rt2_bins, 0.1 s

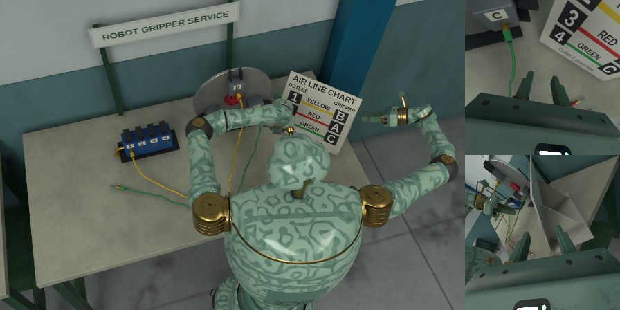R 541 -379 179, 29 88 -36, 73 -45 -51, 50. L 517 -34 157, 33 -9 -94, -25 -97 0, 36. Base. Camera -507 252 1647, 52 -6 -85, -7 -100 3

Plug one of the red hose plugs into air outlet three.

0 128 128 128 128 128 128 140 114 116 121 128 128 104 172 128 128 128
